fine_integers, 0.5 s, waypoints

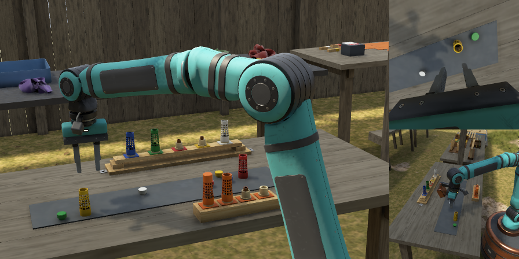R 602 452 121, 1 -1 -100, 0 100 -1, 37. Camera -786 497 634, 93 -22 -30, -24 -97 -3
60198,45237,12112,-40,31329,-82,3730

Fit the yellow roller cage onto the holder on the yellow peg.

56562,47139,10194,84,31425,35,3730
